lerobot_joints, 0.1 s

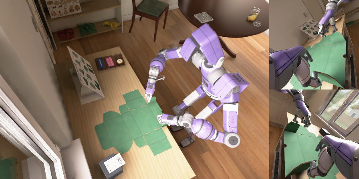R joints 44 48 -27 127 54 -57 -2, 448 -109 71, 16 18 -97, 65 73 24, 23, tips 18 22 104, 16 77 107, 6 44 74, -10 40 66. L joints 50 51 -35 126 54 -53 2, 454 103 71, 16 -18 -97, -64 73 -24, 23, tips 17 -22 104, 16 -76 108, 6 -43 75, -10 -40 66. Torso joints 389. Base. Camera 962 622 1377, -27 -53 -80, -90 42 3
{"right_j1.pos": 43.8, "right_j2.pos": 48.3, "right_j3.pos": -27.2, "right_j4.pos": 126.9, "right_j5.pos": 54.3, "right_j6.pos": -56.7, "right_j7.pos": -2.2, "right_grip.pos": 24, "right_thumb_x.pos": 17.9, "right_thumb_y.pos": 21.9, "right_thumb_z.pos": 104.5, "right_index_x.pos": 16.5, "right_index_y.pos": 76.5, "right_index_z.pos": 107.2, "right_middle_x.pos": 6.1, "right_middle_y.pos": 43.7, "right_middle_z.pos": 74.0, "right_ring_x.pos": -10.2, "right_ring_y.pos": 40.3, "right_ring_z.pos": 66.0, "left_j1.pos": 49.7, "left_j2.pos": 51.2, "left_j3.pos": -34.7, "left_j4.pos": 125.9, "left_j5.pos": 53.6, "left_j6.pos": -53.1, "left_j7.pos": 2.0, "left_grip.pos": 23, "left_thumb_x.pos": 17.1, "left_thumb_y.pos": -22.3, "left_thumb_z.pos": 104.4, "left_index_x.pos": 16.1, "left_index_y.pos": -76.2, "left_index_z.pos": 107.7, "left_middle_x.pos": 6.1, "left_middle_y.pos": -43.4, "left_middle_z.pos": 74.6, "left_ring_x.pos": -10.1, "left_ring_y.pos": -40.2, "left_ring_z.pos": 66.3, "t1.pos": 388.7, "forward.pos": 0.0, "left.pos": 0.0, "turn_left.pos": 0.0}

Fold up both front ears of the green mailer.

{"right_j1.pos": 41.4, "right_j2.pos": 40.8, "right_j3.pos": -28.8, "right_j4.pos": 130.1, "right_j5.pos": 36.5, "right_j6.pos": -62.3, "right_j7.pos": 10.7, "right_grip.pos": 28, "right_thumb_x.pos": 19.1, "right_thumb_y.pos": 18.3, "right_thumb_z.pos": 105.7, "right_index_x.pos": 16.3, "right_index_y.pos": 76.7, "right_index_z.pos": 107.3, "right_middle_x.pos": 6.1, "right_middle_y.pos": 43.0, "right_middle_z.pos": 74.5, "right_ring_x.pos": -10.3, "right_ring_y.pos": 39.6, "right_ring_z.pos": 66.3, "left_j1.pos": 47.1, "left_j2.pos": 44.3, "left_j3.pos": -36.0, "left_j4.pos": 129.1, "left_j5.pos": 35.6, "left_j6.pos": -59.3, "left_j7.pos": 16.3, "left_grip.pos": 28, "left_thumb_x.pos": 17.9, "left_thumb_y.pos": -17.4, "left_thumb_z.pos": 106.4, "left_index_x.pos": 16.1, "left_index_y.pos": -76.4, "left_index_z.pos": 107.8, "left_middle_x.pos": 6.1, "left_middle_y.pos": -43.5, "left_middle_z.pos": 74.7, "left_ring_x.pos": -10.1, "left_ring_y.pos": -40.2, "left_ring_z.pos": 66.3, "t1.pos": 387.5, "forward.pos": -0.1, "left.pos": 0.0, "turn_left.pos": 0.0}
